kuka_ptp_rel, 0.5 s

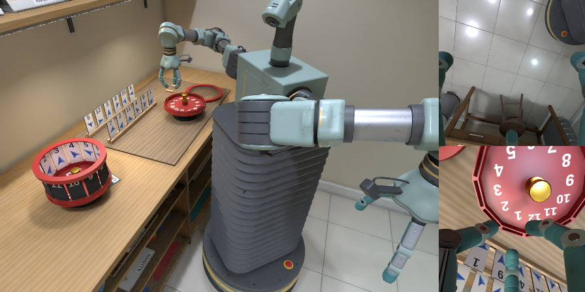R joints 103 106 -87 124 -132 132 99, 236 -516 165, 0 0 -100, 62 78 0, 38, tips 0 -27 147, 24 13 146, -24 14 147. L joints 115 22 59 103 -72 -129 2, 165 587 339, 0 0 -100, 0 -100 0, 142, tips 0 82 147, 71 -41 147, -71 -41 147. Torso joints 321. Base. Camera 587 713 759, -36 -71 -61, -90 43 3

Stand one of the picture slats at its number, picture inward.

R: PTP_REL {A1 -11.17, A2 -6.57, A3 7.38, A4 -16.49, A5 1.36, A6 -5.45, A7 -53.71}
R: GRIP(38.7)
